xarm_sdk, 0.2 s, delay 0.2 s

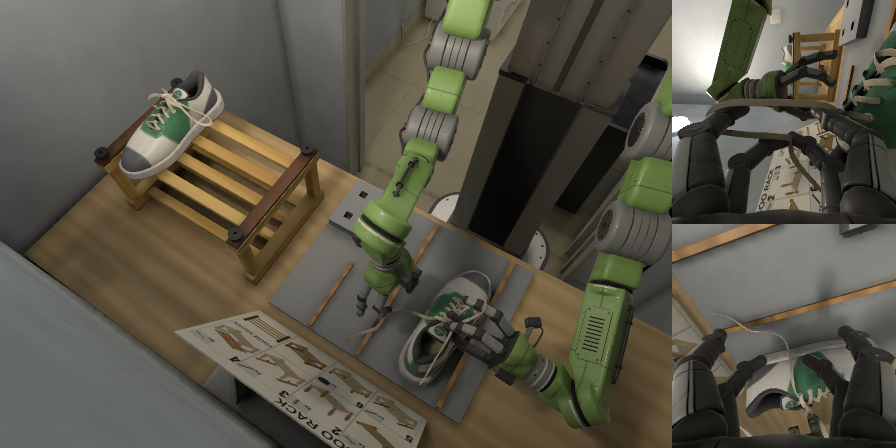R 541 -83 103, -2 13 -99, -97 24 5, 125, tips 18 -72 147, 18 69 147, -18 30 147, -18 -30 146. L 547 50 172, -2 -99 15, 5 -15 -99, 68, tips 19 37 146, 18 -47 147, -18 1 139, -18 11 144. Base. Camera 880 50 1024, -39 -30 -87, -55 84 -4
right.set_servo_cartesian([540.7, -82.7, 102.5, 177.1, 6.9, -104.5])
right.set_gripper_position(841)
right.move_thumb(18.5, -72.0, 146.6)
right.move_index(18.4, 68.7, 147.0)
right.move_middle(-18.4, 29.7, 146.7)
right.move_ring(-18.4, -29.6, 146.5)
left.set_servo_cartesian([547.2, 49.8, 171.7, -81.4, 3.2, 179.4])
left.set_gripper_position(459)
left.move_thumb(18.5, 37.4, 146.4)
left.move_index(18.4, -46.7, 146.7)
left.move_middle(-18.4, 0.5, 138.8)
left.move_ring(-18.4, 10.7, 144.4)
base.move(0.0, 0.0, 0.0)

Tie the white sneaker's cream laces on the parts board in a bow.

right.set_servo_cartesian([541.8, -67.5, 61.7, 179.9, 4.1, -91.3])
right.set_gripper_position(839)
right.move_index(18.4, 68.6, 147.1)
right.move_middle(-18.4, 29.5, 146.7)
right.move_ring(-18.4, -29.3, 146.4)
left.set_servo_cartesian([547.1, 50.1, 171.8, -81.4, 3.2, 179.4])
left.set_gripper_position(467)
left.move_thumb(18.6, 37.3, 146.3)
left.move_index(18.4, -47.3, 146.4)
left.move_middle(-18.4, 3.3, 137.4)
left.move_ring(-18.4, 6.0, 142.6)
base.move(0.0, -0.1, 0.0)
